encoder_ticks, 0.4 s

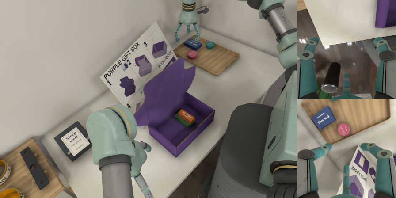R joints 124 54 -122 75 -108 109 57, 537 -455 168, 5 -3 -100, -24 97 -4, 81, tips 0 -49 147, 42 24 147, -42 24 147. L joints 130 53 -105 108 -105 123 -79, 418 286 237, 0 0 -100, 0 -100 0, 142, tips 0 82 147, 71 -41 147, -71 -41 147. Torso joints 262. Base. Camera 225 422 798, 38 -53 -76, -89 -45 -13
3458,2658,662,2897,818,3288,2694,81,0,-49,147,42,24,147,-42,24,147,3527,2649,849,3275,853,3446,1154,142,0,82,147,71,-41,147,-71,-41,147,262,0,0,2048

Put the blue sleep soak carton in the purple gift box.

3384,2641,653,2659,833,3250,2537,81,0,-48,147,42,24,147,-43,24,147,3528,2650,850,3277,853,3446,1155,142,0,82,147,71,-41,147,-71,-41,147,262,0,0,2048
